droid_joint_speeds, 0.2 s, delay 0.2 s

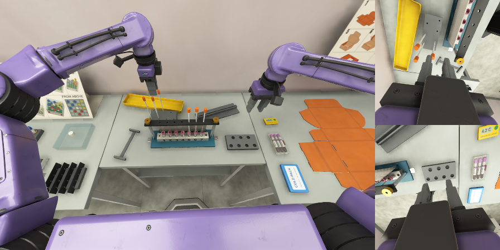R joints 140 57 41 108 -39 -95 66, 478 -296 222, 1 0 -100, 0 -100 0, 37. L joints 113 27 76 79 -33 -111 -5, 557 114 266, -1 0 -100, -100 2 1, 25. Torso joints 805. Base. Head -3 56. Camera 121 -3 648, 56 -3 -83, -5 -100 0

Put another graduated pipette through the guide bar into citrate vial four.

[0.00, -0.01, 0.00, 0.00, 0.00, 0.00, 0.00, 0.61, -0.02, 0.00, -0.02, -0.01, -0.04, 0.05, -0.04, 0.74, 0.000, 0.000, 0.000, 0.00, 0.00, 0.00]
